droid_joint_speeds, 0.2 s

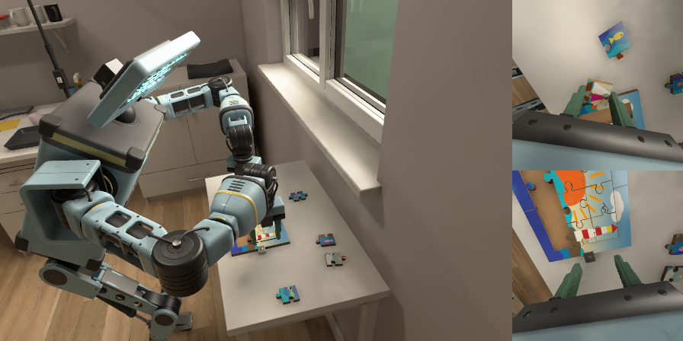R joints 118 41 -87 105 86 -91 -37, 512 -186 56, 0 -1 -100, 98 18 0, 60. L joints 129 25 -101 109 -88 82 -30, 459 76 53, -1 3 -100, 93 -38 -2, 43. Torso joints 311. Base. Camera 522 -898 743, -2 84 -54, 99 -4 -9

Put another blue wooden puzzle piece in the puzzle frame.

[-0.08, 0.33, 0.08, -0.14, -0.03, 0.01, 1.20, 0.46, -0.04, -0.26, 0.00, -0.20, 0.01, -0.02, 0.64, 0.69, 0.011, 0.000, 0.000, 0.00]
